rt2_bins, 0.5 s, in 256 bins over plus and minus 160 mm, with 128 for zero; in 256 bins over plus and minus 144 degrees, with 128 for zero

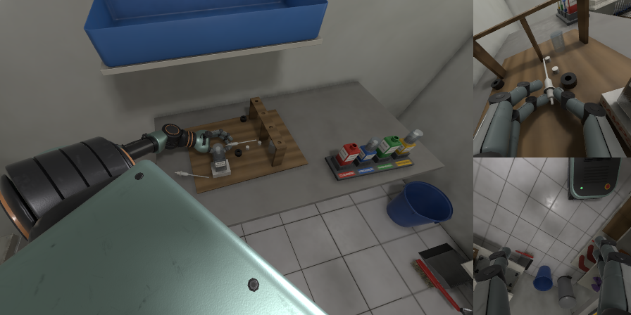R 375 -404 184, 0 0 -100, 0 100 0, 126, tips 0 -75 146, 12 74 147, -12 74 147. L 482 405 40, 71 -53 -46, -69 -63 -35, 10, tips 0 10 145, 12 -23 147, -12 -11 145. Base. Head 40 55. Camera 107 46 692, 44 37 -82, 64 -77 0

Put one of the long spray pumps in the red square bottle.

0 128 128 128 128 128 128 0 128 128 128 128 128 128 128 128 128 129 82 206 147 112 91 255 128 128 128 128 128 128 128 128 128 128 128 128 128 128
